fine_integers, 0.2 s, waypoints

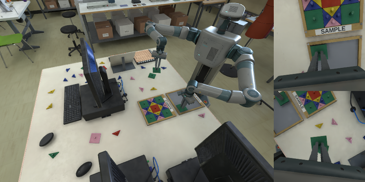R 545 -238 180, 11 7 -99, 52 -86 0, 11. L 609 158 41, 0 1 -100, -34 -94 -1, 11. Base. Camera 1306 369 959, -42 -50 -76, -77 64 0
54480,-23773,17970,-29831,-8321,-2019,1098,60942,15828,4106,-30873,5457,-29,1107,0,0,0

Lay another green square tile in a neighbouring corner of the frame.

54471,-23759,17972,-29825,-8316,-2022,655,60913,15782,3948,-30876,5451,-45,655,5,-1,0
